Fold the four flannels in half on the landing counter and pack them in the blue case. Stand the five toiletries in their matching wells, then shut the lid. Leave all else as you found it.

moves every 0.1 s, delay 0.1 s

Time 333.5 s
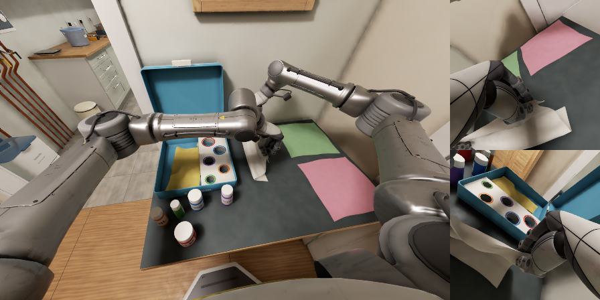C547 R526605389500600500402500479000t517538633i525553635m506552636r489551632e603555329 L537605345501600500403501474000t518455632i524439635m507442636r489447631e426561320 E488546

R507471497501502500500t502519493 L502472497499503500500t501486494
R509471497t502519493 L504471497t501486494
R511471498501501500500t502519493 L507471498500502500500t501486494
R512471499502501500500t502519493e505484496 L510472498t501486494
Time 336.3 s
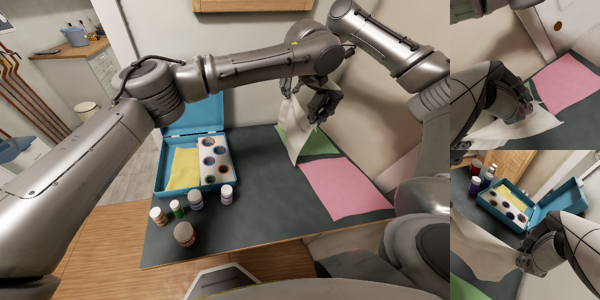C547 R562571393499600506401500484000t517538633i525553635m506553636r489551632e616539319 L569571349500600500401500483000t518455632i524439635m507443636r489447631e461534317 E488546

Rt502519493 L499499498t501486494
Rt502519493 Lt501486494
R498500498t502519493 L498500498t501485494
R496502498t502519493 L496501498t501485494
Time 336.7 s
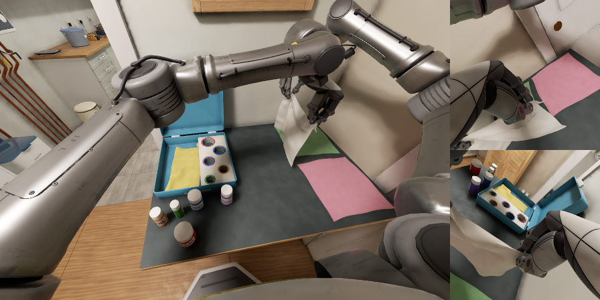C547 R562571393499600505401500484000t517538633i525553635m506553636r489551632e616539319 L569571349500600500401500483000t518455632i524439635m507443636r489447631e461534317 E488546

R493505497t502519493 L493503497t501486494
R490508497t502519493 L490504496t501486494
R488511496t502519493 L488506495t501485494
R486512495t502519493 L486507495t501485494
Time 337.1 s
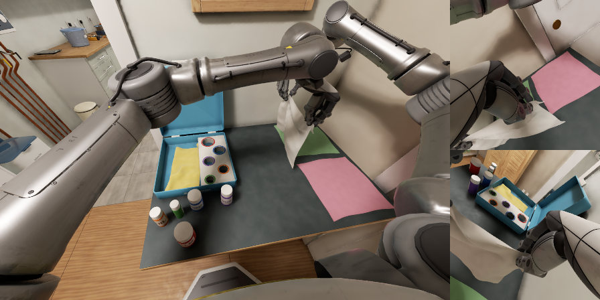C547 R559574393500600505401500484000t517538633i525553635m506553636r489551632e616540319 L566573348500600500401500483000t518455632i524439635m507443636r489447631e458536318 E488546

R484512495t502519494 L484507495t501486494
R483511495t502519494 L483508495t501486494
R483510495t502519493 L483508495t501485494
R483510495t502519493e496504504 L482508495t501485494
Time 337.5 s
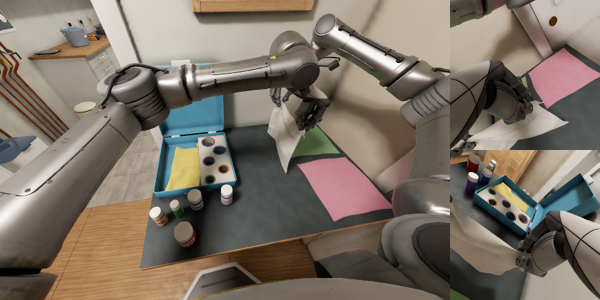C547 R553580391500600505401501484000t517539634i525554635m506553636r489551632e616543320 L560576347500600500401500483000t518455632i524439635m507443636r489447631e451539320 E488546

R482509496t502519493 L482508495t501485494
R480507495t502519493 L481508495t501486494
R480507495t502519493 L480508495t501486494
R481507496t502519493 L480508496t501485494
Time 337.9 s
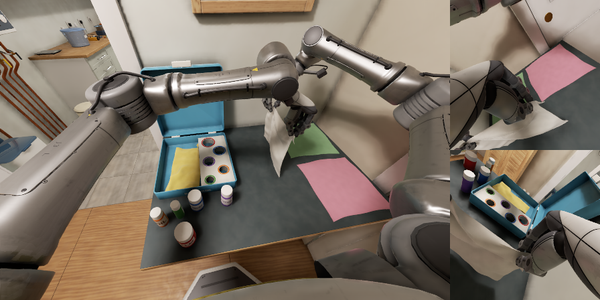C547 R545585390500600505401501484000t517539634i525554635m506553636r489551632e614545321 L553581345500600500401500483000t518455632i524439635m507443636r489447631e442542321 E488546

R482508496501500501500t502519493 L481509496t501485494
R482509495t502519493 L482510495t501485494
R483510495t502519493 L483510495t501486494
R482511495t502519493 L483510496t501486494
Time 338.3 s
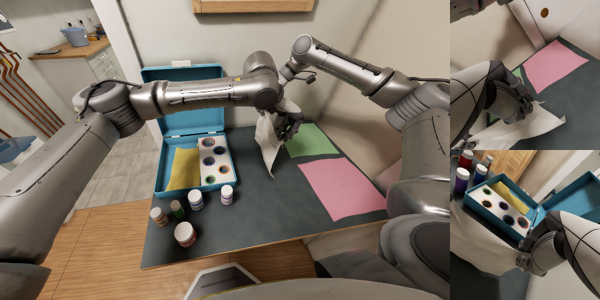C547 R537589389499600506401500484000t517539634i525554635m506553636r489551632e612547323 L544585344500600500401500483000t518455632i524439635m507443636r489447631e434546321 E488546

R483511496t502519493 L483511496t501485494
R484511496t502519493e492505507 L483512496t501485494
R484512496t502519493e492506507 L484513496t501486494e485507497
R484513496t502519493e492506506 L485513496t501486494
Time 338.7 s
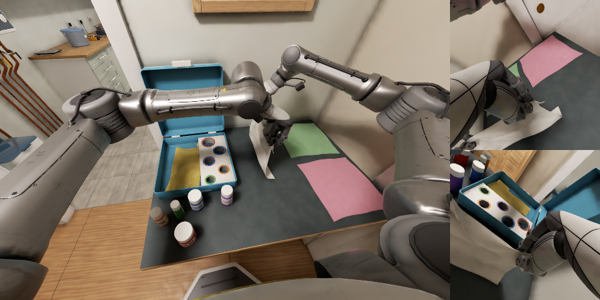C547 R530594387499600506401500484000t517539634i525554635m506553636r489551632e610549325 L537590343500600500401500483000t518455632i524439635m507443636r489447631e426549321 E488546

R485513496t502519493e492508506 L485513496t501485494e492505499
R487514496t502519493 L486515496t501485494e489510498
R487515496t502519493 L486514497t501486494
R487517496t502519493 L487516497t501486494
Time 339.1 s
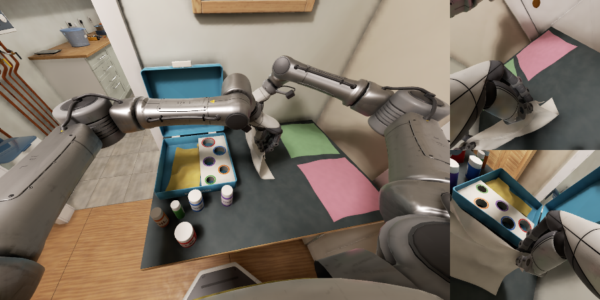C547 R524600386499600506401500484000t517539634i525554635m506553636r489551632e608553327 L531597342500600500401500483000t518455632i524439635m507443636r489447631e420552320 E488546

R488514497t502519493e492505505 L488514497t501485494
R490513497t502519493 L490514497t501485494
R492510497t502519493 L492511497t501486494
R495508498t502519493 L494508497t501486494
